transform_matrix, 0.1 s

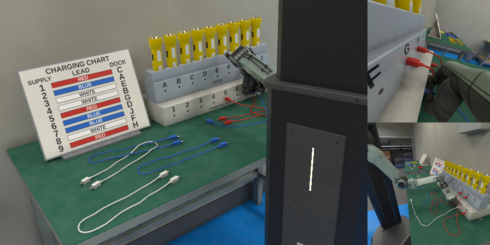R 469 559 27, 14 35 -93, 93 -37 0, 0, tips 18 42 128, 24 68 132, 8 54 76, -14 52 67. Base. Camera -891 -285 599, 67 62 -40, 66 -75 -7
matrix: 0.337 0.931 0.141 0.469 0.863 -0.366 0.350 0.559 0.377 0.004 -0.926 0.027; gripper: 0.000; thumb: 0.018 0.042 0.128; index: 0.024 0.068 0.132; middle: 0.008 0.054 0.076; ring: -0.014 0.052 0.067
base: 0.000 0.000 0.000

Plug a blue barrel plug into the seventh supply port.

matrix: 0.332 0.933 0.140 0.471 0.864 -0.360 0.353 0.569 0.380 0.004 -0.925 0.028; thumb: 0.025 0.064 0.116; index: 0.029 0.045 0.117
